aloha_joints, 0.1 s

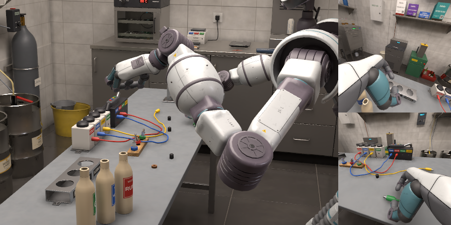R joints 85 71 -83 83 131 -36 -22, 719 -429 827, -12 53 -84, 97 24 1, 20, tips 24 30 133, 25 86 135, 9 54 93. L joints 26 69 22 136 54 -83 95, 601 416 1180, 47 -43 -77, -67 -74 1, 14, tips 24 -34 133, 26 -82 135, 9 -55 92. Torso joints 463. Base. Camera -270 1814 1586, 43 -86 -28, -89 -46 1
[0.458, 1.210, 0.383, 2.365, 0.949, -1.450, 1.666, 0.12, 0.024, -0.034, 0.133, 0.026, -0.082, 0.135, 0.009, -0.055, 0.092, 1.477, 1.231, -1.446, 1.451, 2.284, -0.622, -0.377, 0.17, 0.024, 0.030, 0.133, 0.025, 0.086, 0.135, 0.009, 0.054, 0.093, 0.463, 0.000, 0.000, 0.000]

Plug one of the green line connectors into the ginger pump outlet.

[0.458, 1.210, 0.383, 2.365, 0.949, -1.450, 1.666, 0.11, 0.024, -0.034, 0.134, 0.026, -0.083, 0.135, 0.009, -0.055, 0.092, 1.454, 1.220, -1.445, 1.459, 2.278, -0.594, -0.377, 0.17, 0.024, 0.029, 0.133, 0.025, 0.086, 0.135, 0.009, 0.055, 0.093, 0.463, 0.000, 0.000, 0.000]
